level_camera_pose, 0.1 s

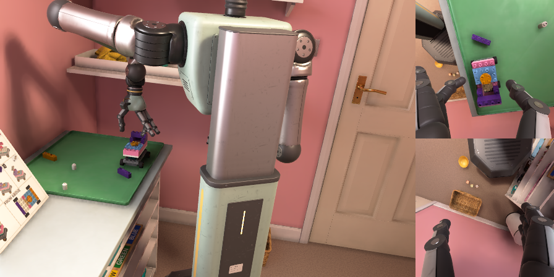R 137 624 1436, 0 100 0, -94 0 -33, 126, tips 0 -75 145, 23 74 147, 0 74 147, -23 74 147. L -250 557 1323, -2 99 -11, -93 2 37, 75, tips 0 50 145, 23 -102 130, 0 -43 146, -23 -100 132. Base. Camera 716, 3 39 92, 100 -9 0
R534656609500600500406500467126t500500500i500500500m500500500r500500500 L438639581498599489407502537075t500500500i500500500m500500500r500500500 B500500500

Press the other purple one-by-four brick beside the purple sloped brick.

L436644571498600494412501548047t500491500i500501500m500510499r500499499
